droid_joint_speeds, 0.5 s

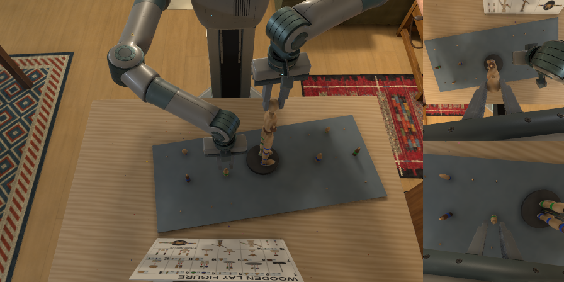R joints 93 12 -100 76 -85 82 58, 680 -15 95, 0 0 -100, -10 100 0, 26. L joints 125 24 -108 86 -58 90 66, 619 120 368, 0 0 -100, 16 -99 0, 31. Torso joints 762. Base. Camera 1128 7 1089, -48 -6 -88, -3 100 -6

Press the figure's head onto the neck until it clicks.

[0.00, -0.01, 0.00, -0.01, 0.00, 0.00, 0.00, 0.79, 0.00, 0.00, 0.00, 0.00, 0.00, 0.00, 0.00, 0.84, 0.000, 0.000, 0.000, 0.000]
